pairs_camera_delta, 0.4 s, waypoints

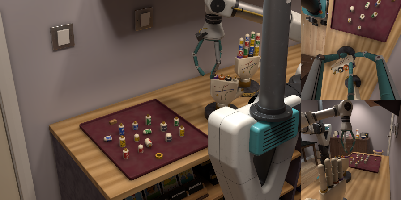R 220 -99 1535, 0 87 50, -30 -48 83, 30, tips 0 -21 199, 19 11 199, -19 11 200. Base. Camera 873, -1 -87 -49

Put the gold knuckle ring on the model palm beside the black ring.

position x=-103 y=+113 z=-97 rotation rx=-0.6 ry=-24.0 rz=-13.8 grip=-1 thumb thumb_x=+0 thumb_y=+1 thumb_z=+0 index index_x=+0 index_y=+0 index_z=+0 middle middle_x=+0 middle_y=+0 middle_z=+0 | base forward=+0 left=+0 turn_left=+0.0
